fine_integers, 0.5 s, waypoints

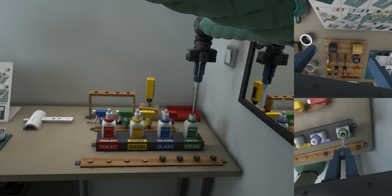R 738 -619 1114, 0 0 -100, 19 -98 0, 10. L 717 568 1108, 0 0 -100, 0 -100 0, 110. Base. Camera -257 -467 1383, 93 5 -35, 8 -99 7
73809,-61889,111419,31269,2931,12,1042,71651,56821,110770,31407,-11,-35,11000,0,0,0

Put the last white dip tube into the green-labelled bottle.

73725,-61876,102206,31269,2924,8,42,71693,56818,110740,31405,-10,-51,11000,1,-1,3
